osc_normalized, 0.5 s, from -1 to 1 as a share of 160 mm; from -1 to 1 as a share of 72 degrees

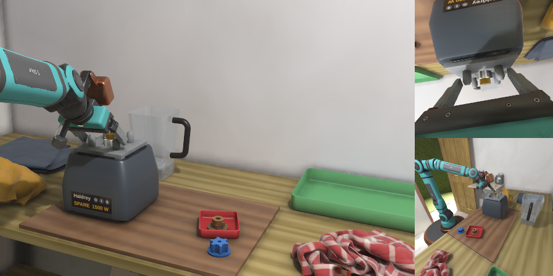R 677 -94 206, 69 -26 -68, 31 95 -4, 100. Camera -452 -322 539, 96 -3 -28, -2 -100 3

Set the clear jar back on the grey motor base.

[0.182, -0.211, 0.210, 0.015, -0.005, 0.060, -0.82]
